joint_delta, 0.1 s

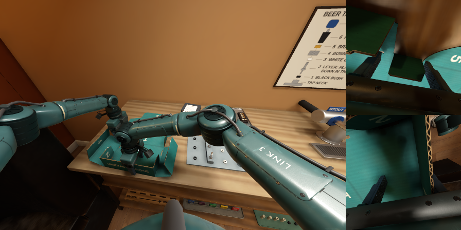R joints 87 -19 -112 61 97 -69 1, 412 166 14, 2 1 -100, -98 20 -2, 74. L joints 89 33 -110 55 108 -72 -82, 585 283 37, -4 -9 -100, 98 -18 -2, 90. Torso joints 369. Base. Camera 114 -1 513, 81 0 -59, 0 -100 0

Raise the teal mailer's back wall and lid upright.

R485500498483504503485498 L498497501490503493493500 B500500500
